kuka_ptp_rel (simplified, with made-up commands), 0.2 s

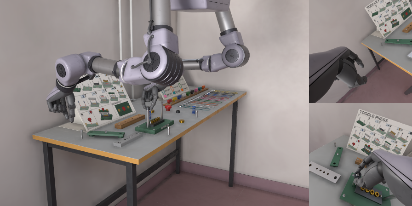R joints -28 -4 114 18 -49 -4, 312 -183 123, 0 34 -94, 100 -1 0, 8, tips 15 29 125, 22 61 126, 5 44 67, -12 42 59, -27 39 54. L joints -23 22 119 31 -57 -4, 354 300 181, -4 -14 -99, -97 26 0, 15, tips 15 -25 124, 22 -67 126, 5 -44 74, -11 -40 66, -27 -38 59. Torso joints 674. Base. Camera -474 1121 496, 49 -84 -23, -87 -50 0

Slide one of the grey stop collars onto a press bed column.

R: PTP_REL {A1 0.07, A2 0.04, A3 -0.25, A4 0.07, A5 0.18, A6 -0.05}
R: GRIP(0.0)
